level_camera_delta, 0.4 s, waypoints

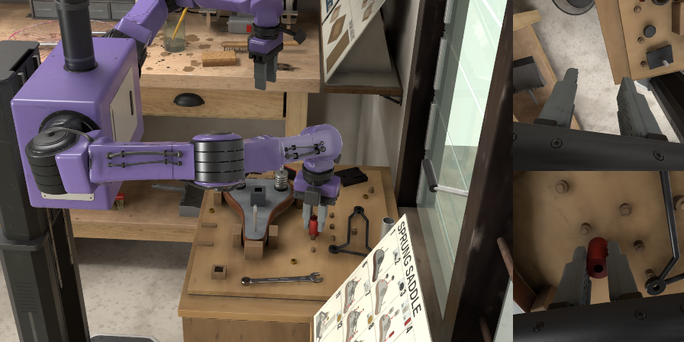R 139 946 1293, 0 100 0, 95 0 -32, 22. L 29 757 1650, 0 100 0, -49 0 -87, 44. Base. Camera 1793, 0 53 85, 100 -1 0

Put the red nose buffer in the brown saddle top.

R500489500500501499496 B500500500
